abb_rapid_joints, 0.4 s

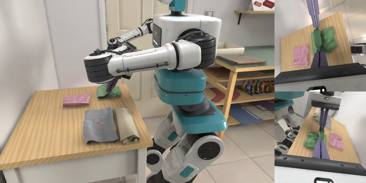R joints 51 88 -72 111 -37 55 -115, 367 -236 875, 9 83 -55, 92 14 36, 2. L joints 82 5 -95 117 50 -79 30, 361 -124 850, 39 -34 -86, -92 -14 -36, 3. Torso joints 305. Base. Camera 292 841 1270, -7 -91 -41, -100 8 0
T_ROB_R: MoveAbsJ [51.2,87.7,-71.7,111.0,-36.9,54.8,-115.5], vmax, fine, tool0;
T_ROB_R: g_MoveTo 2.3;
T_ROB_L: MoveAbsJ [82.0,5.1,-95.4,116.9,50.3,-78.8,30.0], vmax, fine, tool0;
T_ROB_L: g_MoveTo 3.0;
Set_torso [305.0];
Set_base [0.0,0.0,0.0];

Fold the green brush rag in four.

T_ROB_R: MoveAbsJ [46.7,96.6,-77.3,120.7,-34.3,40.3,-131.0], vmax, fine, tool0;
T_ROB_R: g_MoveTo 0.0;
T_ROB_L: MoveAbsJ [82.1,-1.8,-102.4,119.5,41.0,-85.5,38.8], vmax, fine, tool0;
T_ROB_L: g_MoveTo 5.4;
Set_torso [304.0];
Set_base [0.1,0.0,0.0];
